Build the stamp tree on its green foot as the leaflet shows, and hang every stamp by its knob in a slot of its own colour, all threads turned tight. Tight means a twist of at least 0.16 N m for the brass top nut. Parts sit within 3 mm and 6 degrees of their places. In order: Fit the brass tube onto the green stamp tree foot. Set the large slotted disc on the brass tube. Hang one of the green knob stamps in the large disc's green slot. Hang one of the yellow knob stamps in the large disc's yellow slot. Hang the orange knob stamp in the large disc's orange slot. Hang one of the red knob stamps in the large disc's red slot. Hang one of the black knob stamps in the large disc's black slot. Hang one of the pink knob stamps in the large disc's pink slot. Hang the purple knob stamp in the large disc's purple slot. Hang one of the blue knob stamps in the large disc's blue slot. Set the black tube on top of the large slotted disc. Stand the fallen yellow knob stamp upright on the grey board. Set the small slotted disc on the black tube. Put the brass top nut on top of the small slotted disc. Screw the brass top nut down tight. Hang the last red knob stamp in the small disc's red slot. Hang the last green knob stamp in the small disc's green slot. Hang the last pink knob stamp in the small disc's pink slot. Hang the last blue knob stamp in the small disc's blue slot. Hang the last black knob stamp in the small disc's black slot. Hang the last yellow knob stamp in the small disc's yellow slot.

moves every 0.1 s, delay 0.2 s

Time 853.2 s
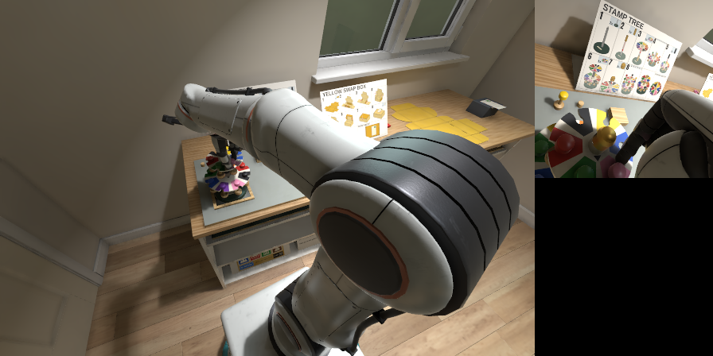C546 R471616386500600500529500596011t522542677i522586678m509564589r485561580l469559573e527529272

Rt499496500m500498511r500499507l501497508
Rm499500506r500499504l500499505
Rt500501500m499501505r500500503l500500504
R501495499m500500503r500500503
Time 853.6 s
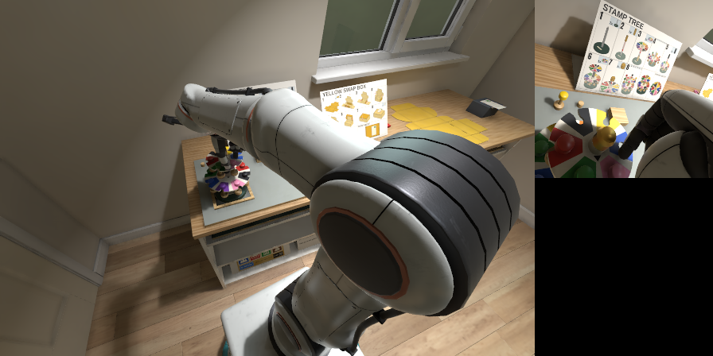C546 R471616386500600500529500596022t521536677i521597678m509562598r486558587l469556579e527529272

R501489500m500500503r500500503l501500502
R506489502500498500500m500500503r500500503l501500502
R514494506500495500500m500500503r500500503l501500502
R525502511500490501500
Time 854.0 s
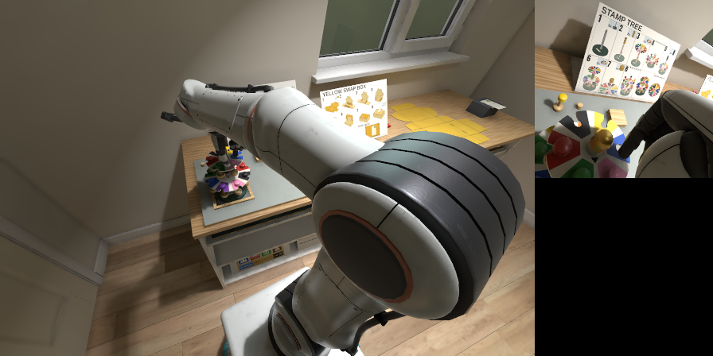C546 R471613387500600500529500596022t521536677i521597678m509562602r486558590l469556582e527529272

R534511515499486502500m500499502r500499502
R539516518499484502500
R539516518500485502500
R538515517501485502500
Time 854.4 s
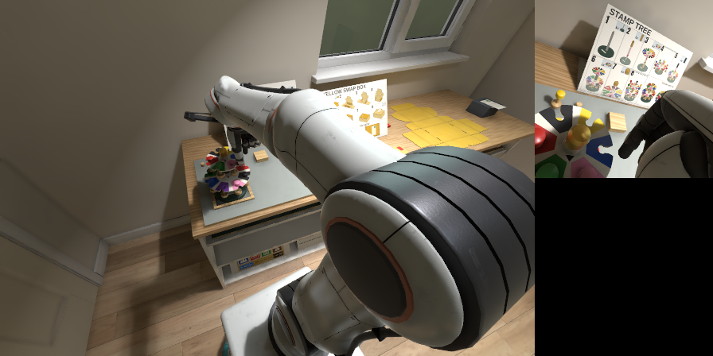C546 R483616392499600498512503599022t521536677i521597678m509562605r486558593l470556584e528529269

R535514516501486502500
R534514515501487501500
R533514515501488501500
R532513515501488501500
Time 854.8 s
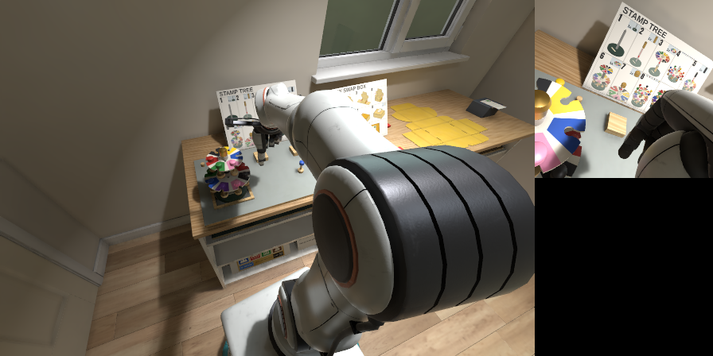C546 R498623399496600496490503599022t521536677i521597678m509561605r486557594l470556584e526529270

R531512514501488501500
R533514515501487502500
R536515517501486502500
R538516518500485501500
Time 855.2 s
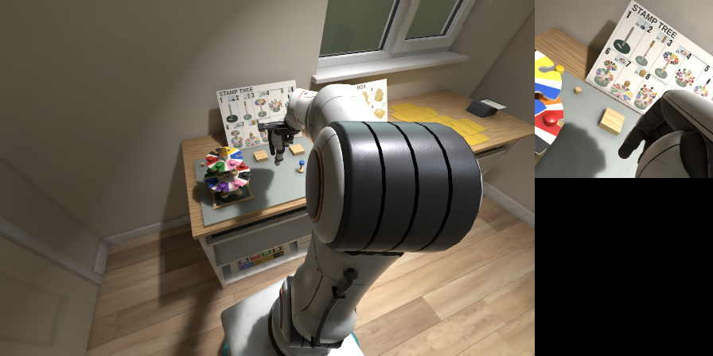C546 R511628406495600496471502596022t521536677i521597678m509561605r486557594l470556584e525529279

R541518519500483501500
R542519520500482502500
R541518519500483502500
R535515516500486501500
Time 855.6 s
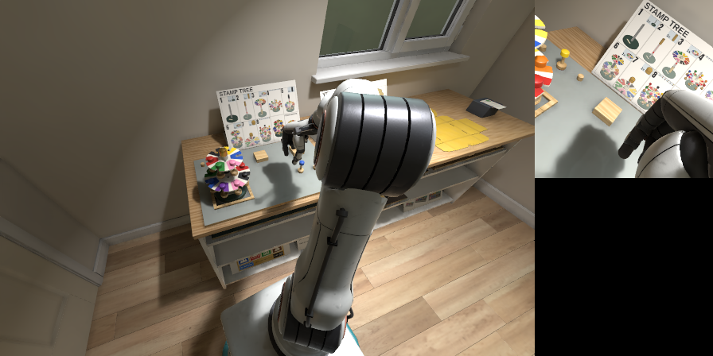C546 R528636414493600494448502586022t521536677i521597678m509561605r486557594l470556584e530532296

R525511511500490500500
R515506506500494500500
R507502502
hold
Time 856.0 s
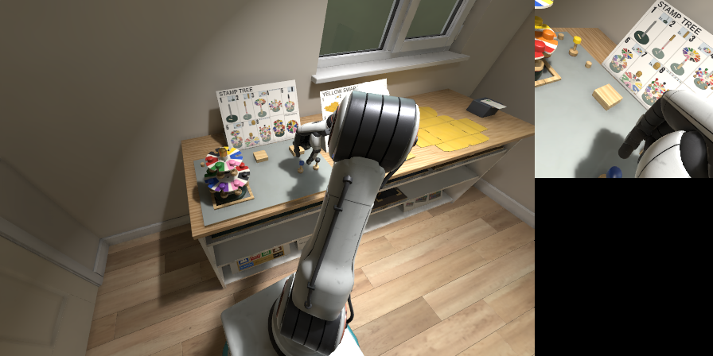C546 R540642420492599492434501575022t521536677i521597678m509561605r486557594l470556584e539539313

hold
hold
hold
hold
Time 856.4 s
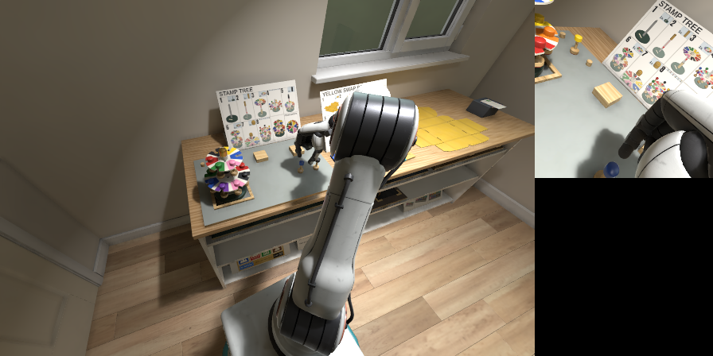C546 R542643421492599492432500573022t521536677i521597678m509561605r486557594l470556584e540540315

R499499499
hold
R499499498
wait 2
R499499500
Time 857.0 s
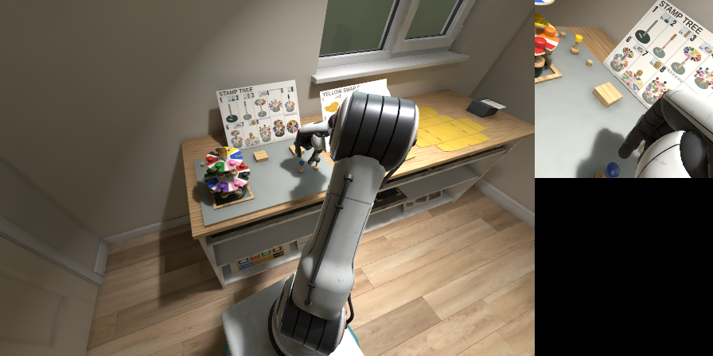C546 R542643421492599492432501574022t521536677i521597678m509561605r486557594l470556584e540540315

R498502501
R497507502t500503500i500496500
R496512504t500505500i500494500
R495515505t500505500i500494500
R496514503t500505500i500494500
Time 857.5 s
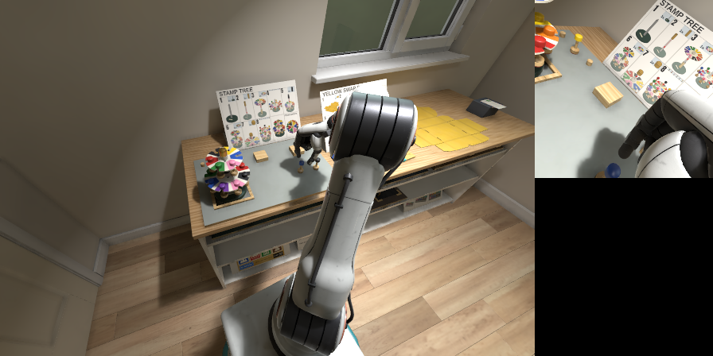C546 R542644421492599492432501574021t521537677i522596678m509561605r486557594l470556584e540540316

R498510500t500504500i500494500
Rt500504500i501494500
R500500499t500504500i501494500
Rt500505500i501494500
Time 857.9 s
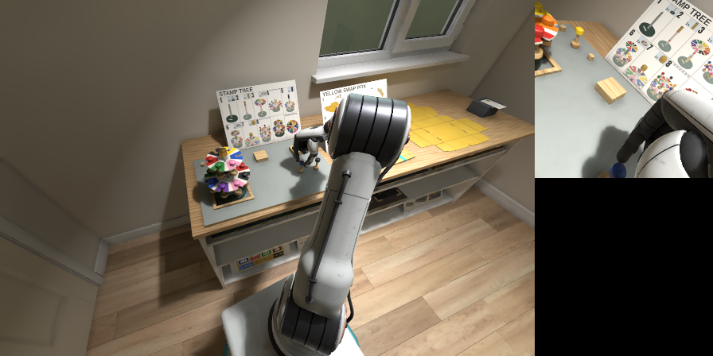C546 R540650423492599492432501573010t522543677i522589679m509561605r486557594l470556584e540542319

Rt500506498i500493498m500500499r500500499
R500498499t501512496i502487495m500500496r500500496l501500497
R498493499t502517494i503482493m500500495
R494487497500499500500i503484494m500500495r500500496l501501496
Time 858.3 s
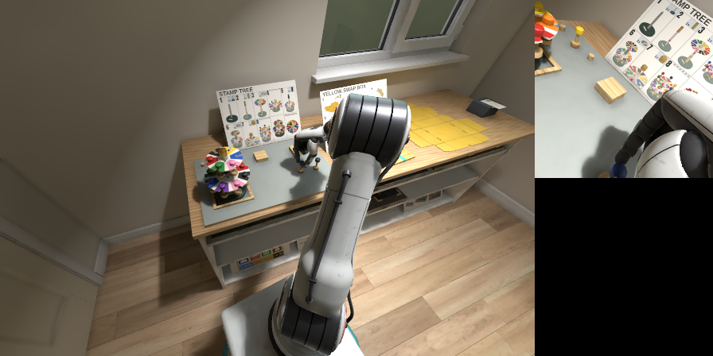C546 R540650423492599492432501574007t522545677i522585679m509561605r486557594l470556584e540542319

R483480493500497500500t501518495i502483495m500500495r500500496l501501496
R470476488500496500500i502483494m500500496r500500496
R461474484500495500500m500500496r500501496l500501497
R457474482500494500500t502518495m500500496r500501496l500501497
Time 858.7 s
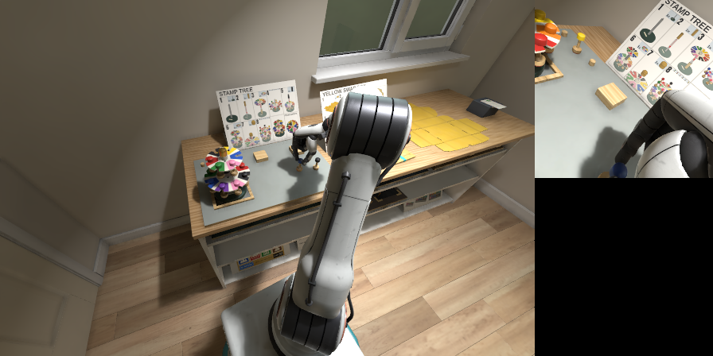C546 R537646422492599492431500572006t522546676i523584678m509562599r486557589l470557579e538540316

R455473482500494500500
R455473482499494500500m500500496r500501496l500501497
R455473482499494501500m500500496l500501497
R456474483499494501500
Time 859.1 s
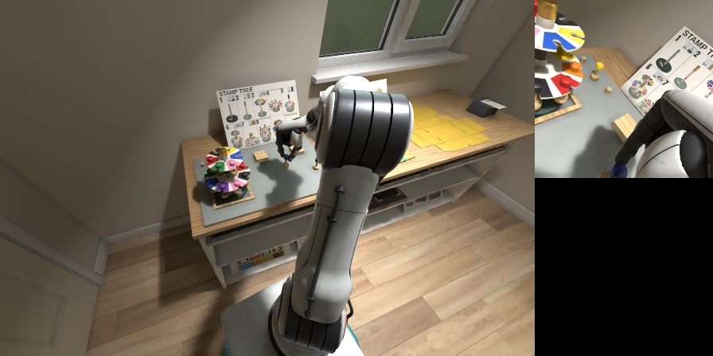C546 R519634415494600492425500566006t521546676i522584678m509562594r486558584l470558576e531535306

R455473482500494501500m500501497r499502498
R457474483500495501500
R459475484499495501500
R464478486499495501500
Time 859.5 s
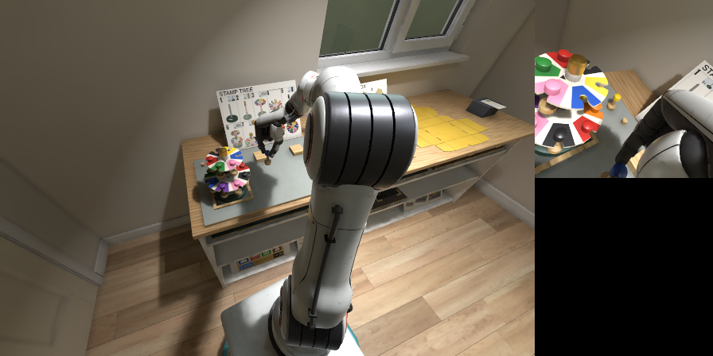C546 R502624408495599491420501560006t522546676i522584678m510562590r486559581l469559573e526532297

R473484489500496501500
R485490493500498501500
R494495497
hold
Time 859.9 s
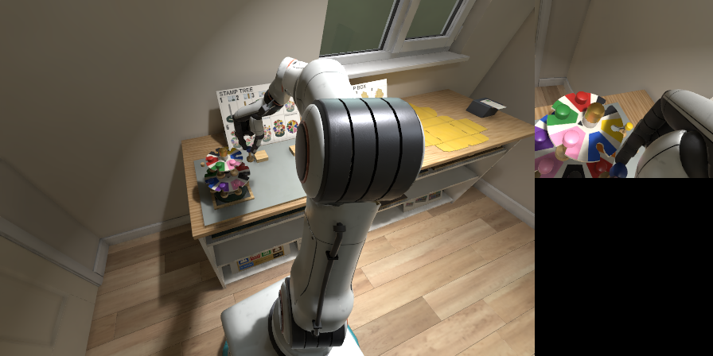C546 R484614401496600491416501554006t522546676i522584678m510563589r486560580l469559573e524531292

hold
R500500499
R500500499
R498501498
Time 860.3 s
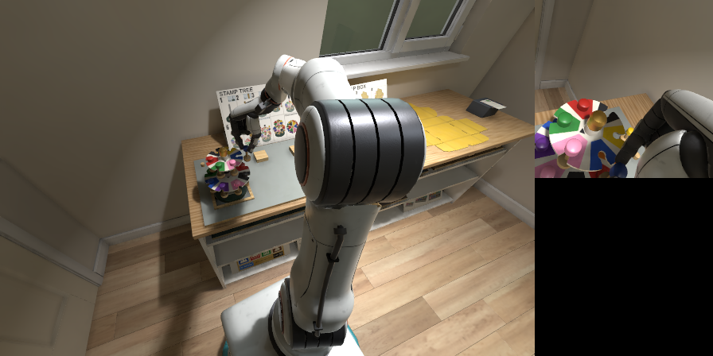C546 R482613401495599491415501553006t522546676i522584678m510563589r486560580l469559573e524530291

R493502496
R487503495
R484504494
R485504494
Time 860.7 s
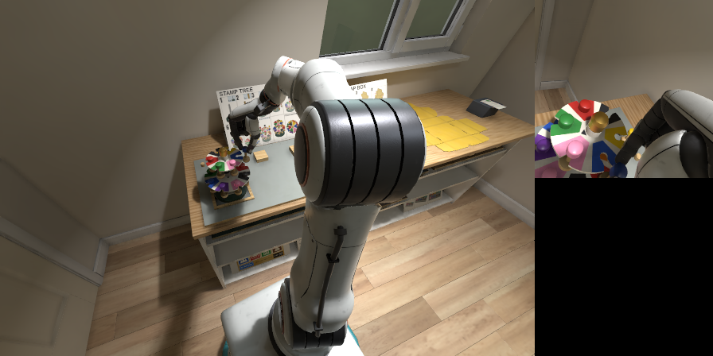C546 R481614400495599491415501553006t522546676i522584678m510563589r486560580l469559573e523530291

R488503495
R493502497t501509498i501491498
R498501499t500499500i500499500
R500500499i500501500
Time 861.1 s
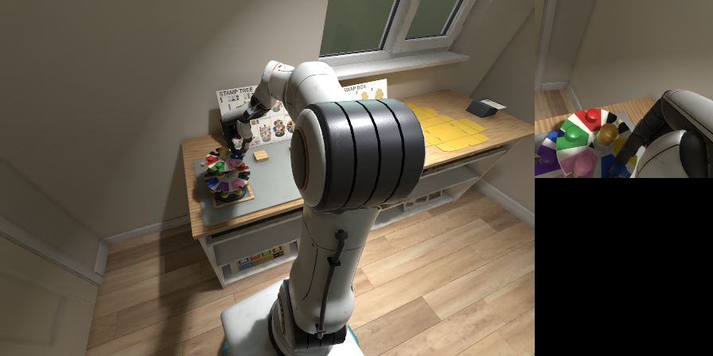C546 R474616398495599491415501553006t522546676i522584678m510563589r486560580l469559573e523530290

R500500499t500498500i500501500
Rt500499500i500502500
Rt500498500i499503500
Rt500492500i499510499m500499506r500499502l500499502
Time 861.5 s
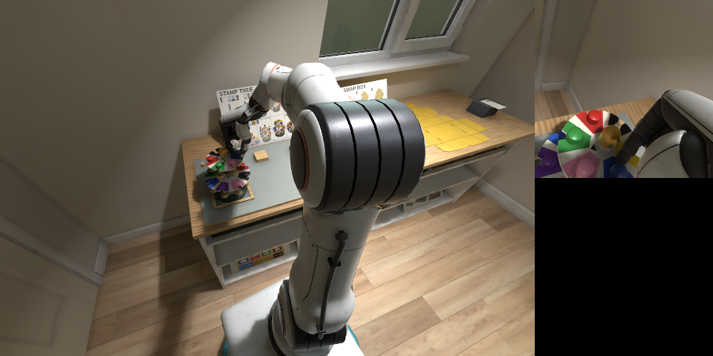C546 R474616397495599491415501553009t521544677i522586679m510563589r486560580l469559573e522530290

Rr500498509l501497508
Rt500495500m499499511l500499506
R502499500t500499500m499500507r500499505l500499503
Rm500500504r500500503l500500502
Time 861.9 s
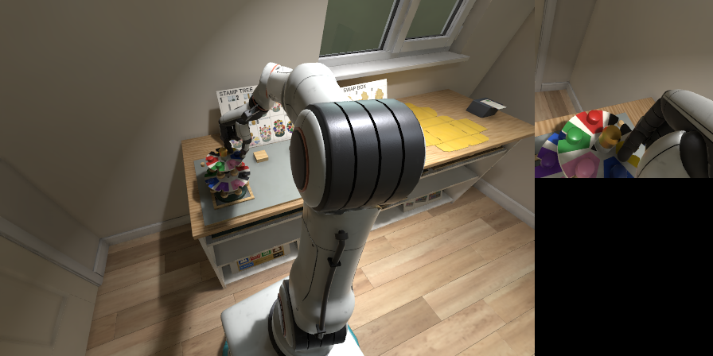C546 R474616397495599491415501553019t521537677i521594678m510562593r486559583l469558575e522530290

Rm500500503r500500503l501500502
Rm500499505r500500503l501500502
Rm500500503r500500503l501500502
R500498499m500500503l500500502
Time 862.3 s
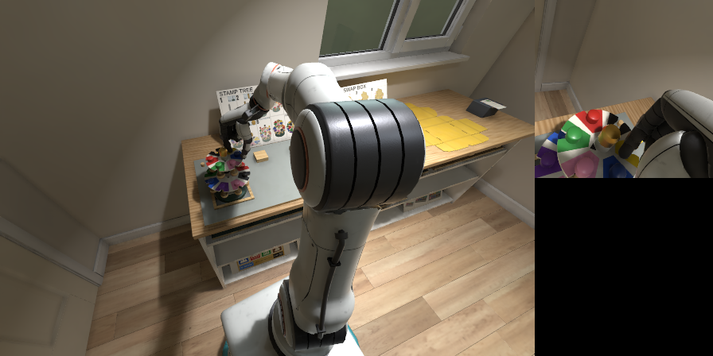C546 R474616398495599491415501553022t521536677i521597678m509562600r486558590l469557580e523530290

R500493499m500501502r500499502l500500502
R502488500l500499502
R509490502l501499501
R517495505l501499501
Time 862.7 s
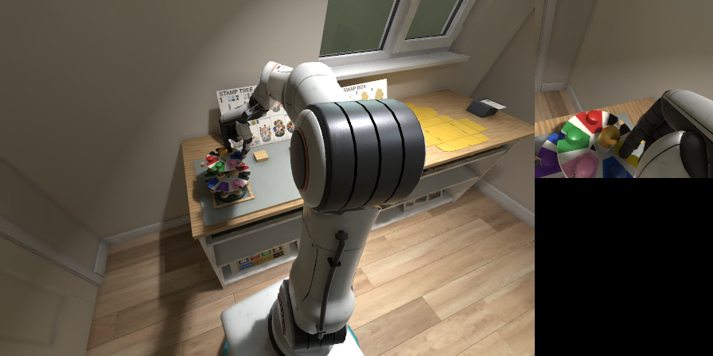C546 R474615398495599491415501553021t521536677i521597678m509561604r486557593l469557583e523530290

R529504510
R539511515
R544516517
R546517517
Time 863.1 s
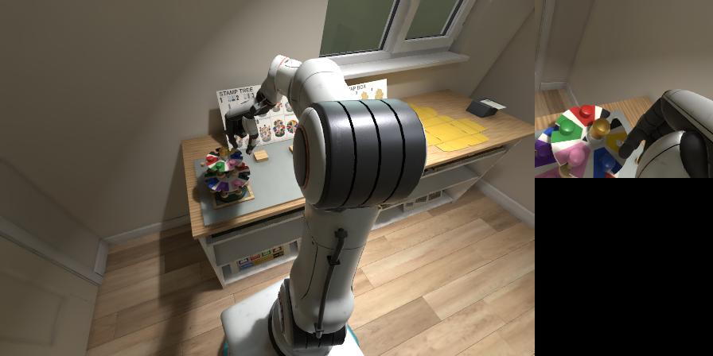C546 R481613400495599491415500553022t521536677i521597678m509561605r486557594l470556584e524530291

R548517517
R549517517
R547517517
R547517517
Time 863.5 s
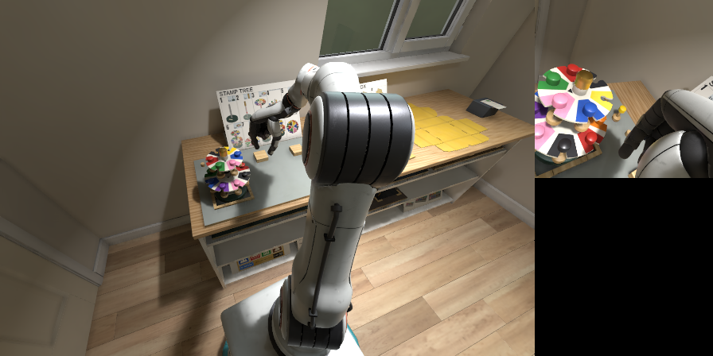C546 R501621408494599491415500553022t521536677i521597678m509561605r486557594l470555584e527533300

R547517517
R546516517
R546516517
R548517517
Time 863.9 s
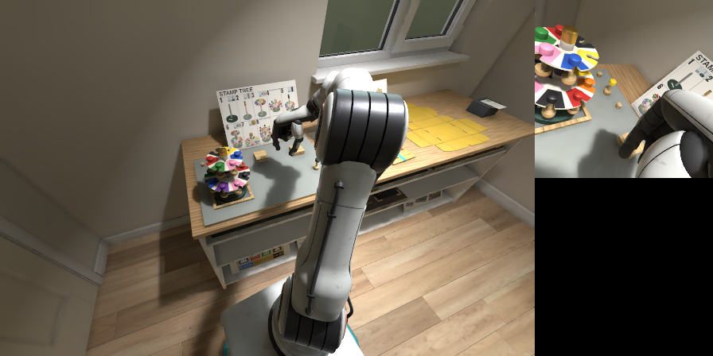C546 R522628416494599490415500553022t521536677i521597678m509561605r486557594l470555584e533537312

R547517517
R547517517
R543515515
R539513514
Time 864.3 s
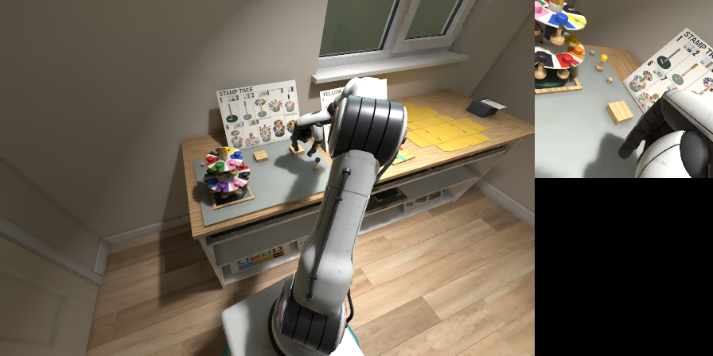C546 R540635423494599490415500553022t521536677i521597678m509561605r486557594l470555584e543546323

R527509510
R516505506
R506501501
R501499499
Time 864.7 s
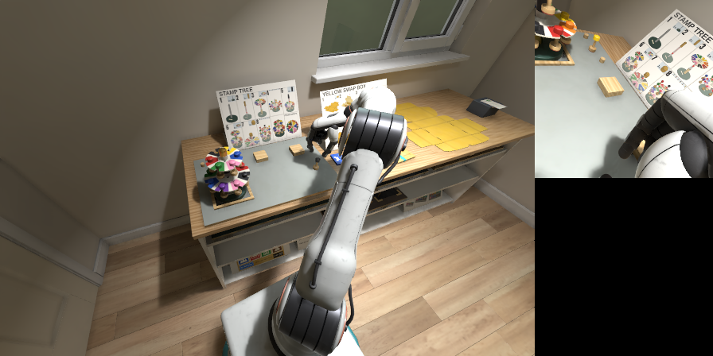C546 R559642430493599490415500553022t521536677i521597678m509561605r486557594l470555584e551555332

hold
hold
hold
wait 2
R498498499
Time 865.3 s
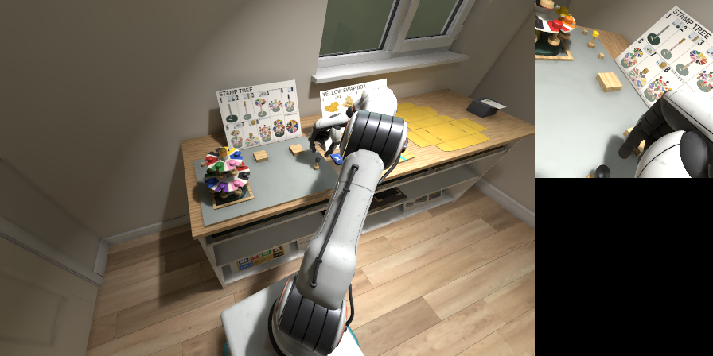C546 R561643431494599491415500553022t521536677i521597678m509561605r486557594l470555584e552556332

hold
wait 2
R499502497
R497507495t500503500i500498500
R496512493t500505500i500496500
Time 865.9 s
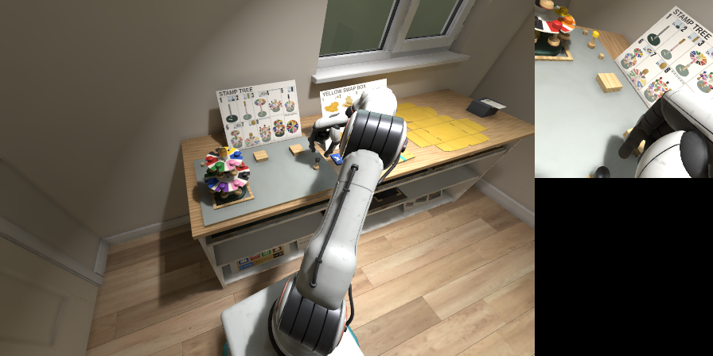C546 R560643431494599491415500553022t521536677i521597678m509561605r486557594l470555584e552556332

R496515492t500505500
R497513494t500505500i500496500
R498509497t500504500i500496500
R499505499t500504500i500496500
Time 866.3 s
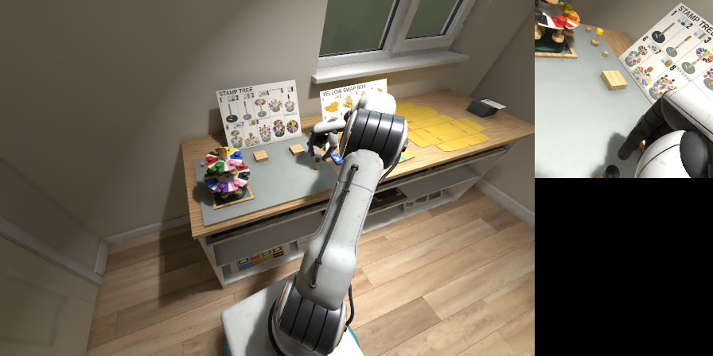C546 R559648429494599491415500553016t521540677i522594678m509561605r486557594l470555584e551555331

Rt500504500i500496500
Rt500504500i500495500
Rt500504500i500495500
R499497499t500500499i500499500
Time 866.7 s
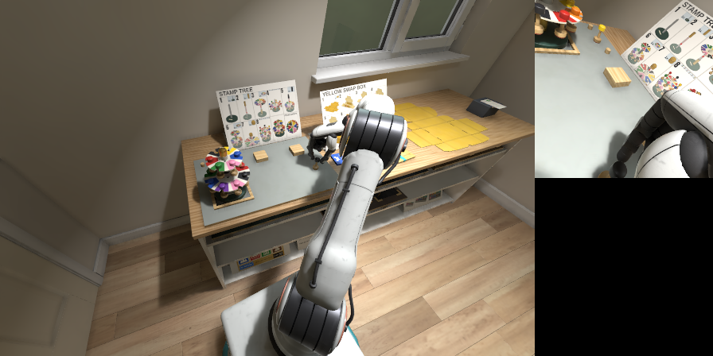C546 R559651428494599491415500553009t522545677i522590678m509562605r486557594l470555584e551555332

R498493498t500506498i501494498m500500499r500501499l500500499
R494488498500499500500t501513496i502488496m500500496r500500496l501500496
R481485498500497500500t501518495i502484495m500499495
R468484497500496500500m500500495r500500496l501501496
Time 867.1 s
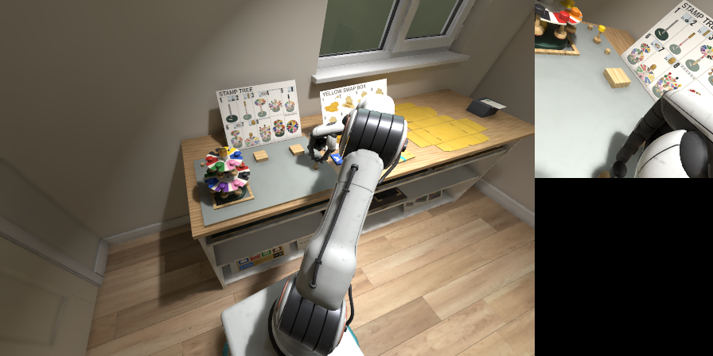C546 R558650428494599491415500553007t522546676i522587678m509562605r486557594l470556584e551555331

R457484496500495500500m500500495r500500496l501501496
R452484496500494500500i503484495m500500495r500500496
R450485496500494500500m500500496r500501496l500501497
R450485496500494500500m500500496r500501496l500501497
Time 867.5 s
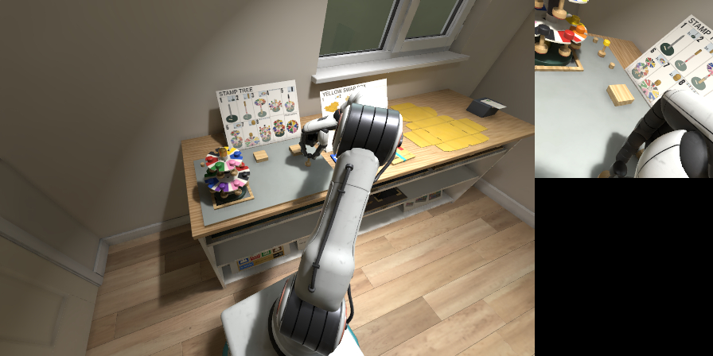C546 R546643427495599490413500549005t522548676i522586678m509562599r486557588l470556579e545551329

R449485495500494501500m500500496r500501496l500501497
R450485495500494501500m500500496r500501496l500501497
R451485496500494501500m500501496
R450485496500494501500t502516495r499502498l500501498
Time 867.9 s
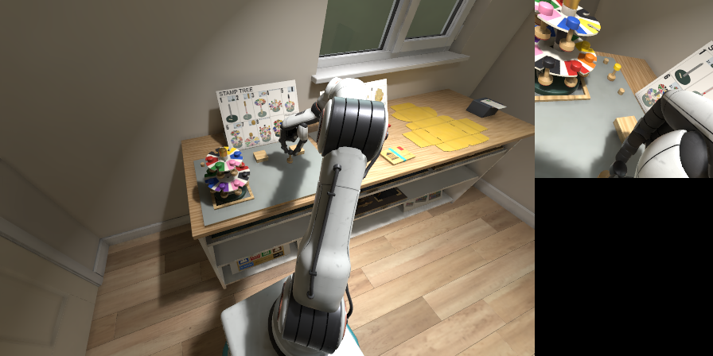C546 R524637426496599490408501540005t522548676i523586678m510562594r486558583l470558575e537546326

R450486496500494501500
R452486496500494501500m499501499r499502499l500501499
R452485496500494501500
R451485496500494501500
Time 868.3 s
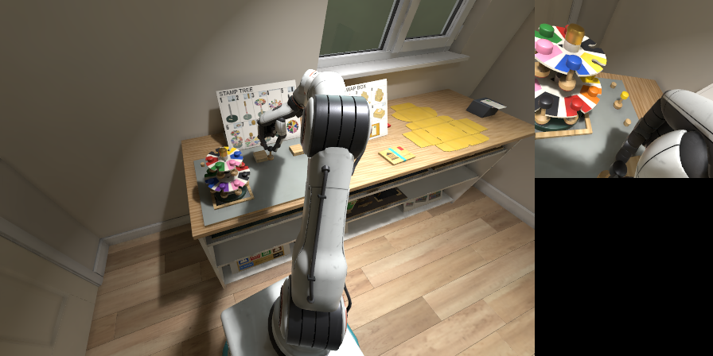C546 R503631424497599490405501531005t522548676i523587678m510563590r486559580l469559572e529545325

R451486495500494500500
R451486495500494501500
R451485496500494501500
R451485495500494501500
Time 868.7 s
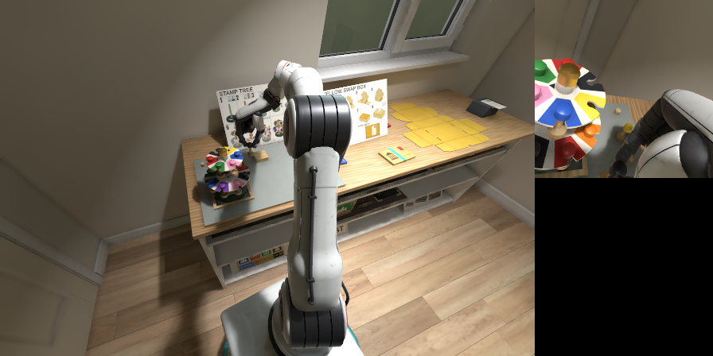C546 R481625423499599489402501522005t522548676i523587678m509564589r486560580l469560572e522545325

R452485490500494501500
R455484484501494501500
R465484478501494501500
R473486473500494501500
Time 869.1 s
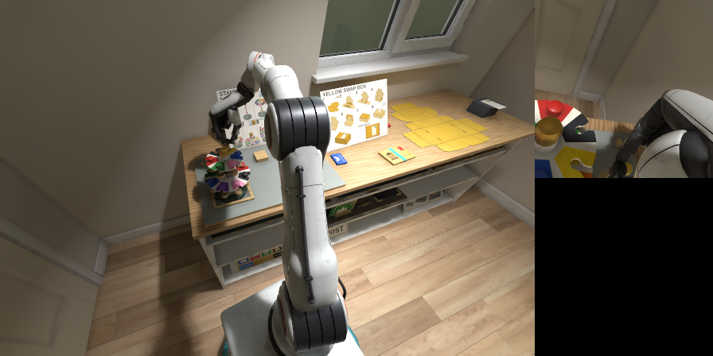C546 R460619420500599488401501513005t522548676i523587678m509564589r486560580l469560572e514547327

R485490477500496501500
R493494484500498501500
R499497492
hold
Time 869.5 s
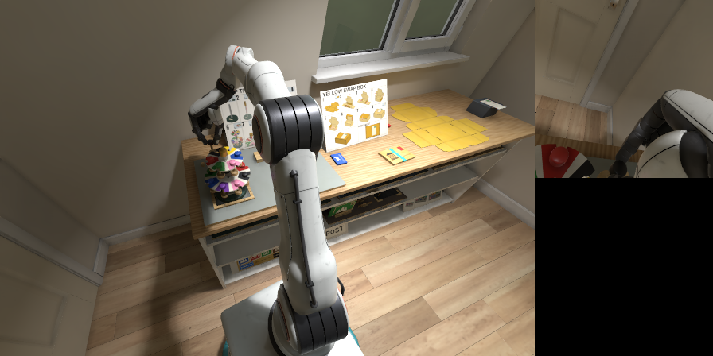C546 R447614410501599490400501504005t522548676i523587678m509564589r486560580l469560572e511544322

hold
hold
hold
R502499499
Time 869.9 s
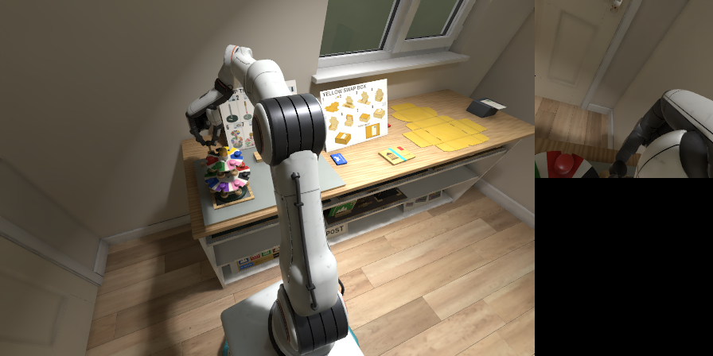C546 R447613409500599489400501504005t522548676i523587678m509564589r486560580l469560572e511543320

hold
R502499500
hold
hold
hold
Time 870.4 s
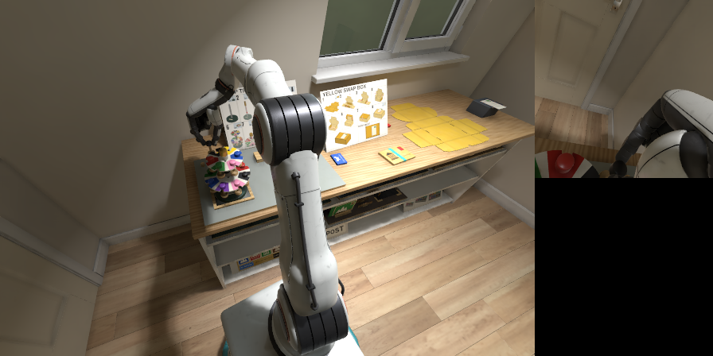C546 R447613409500599489400500504005t522548676i523587678m509564589r486560580l469560572e511543321

R505501495
R510503491
R513503488
R514502488
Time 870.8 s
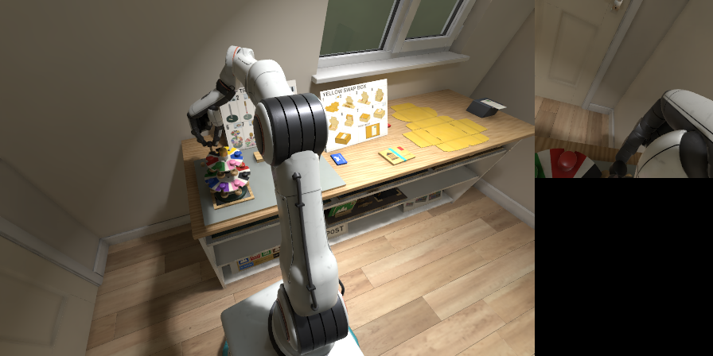C546 R449614407500599489400501504005t522548676i523587678m509564589r486560580l469560572e511543320

R512503489
R508503492t501512497i501488496r500501499
R505502495t500504499i500496499
Rt500499500i500501500r500499500
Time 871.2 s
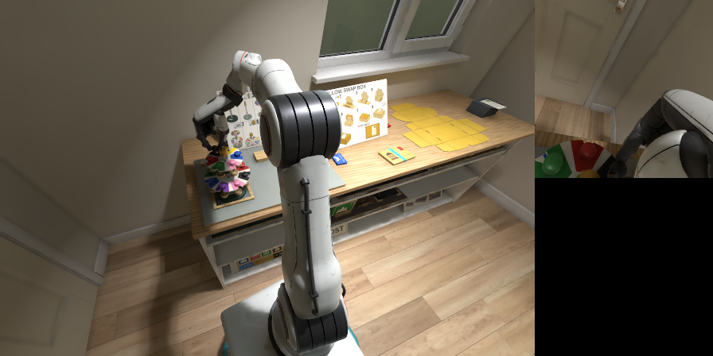C546 R454616403500599489400500504005t522548676i523587678m509564589r486560580l469560572e514539315

Rt500499500i500501500r500499500
Rt500498500i500502500
Rt500498500i500502500
Rt500494500i500506500m500499502r500500502l500499502
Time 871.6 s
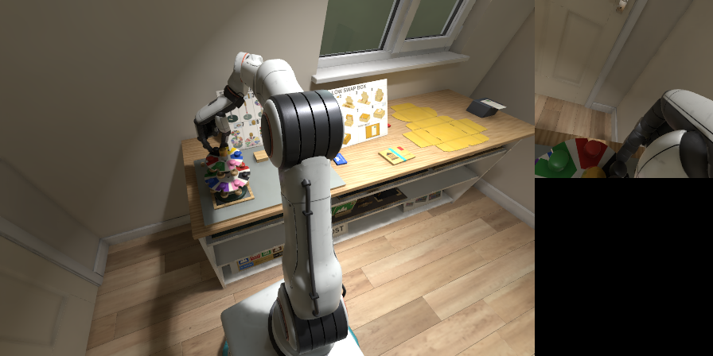C546 R454616402500599489400500504008t522546676i522588678m509564589r486560580l469560572e514539314

Rt500491500i499507500m500500503r500499505
Rm500498510l501497507
Rm500499506r500498509l501498504
Rm500499510l501498507
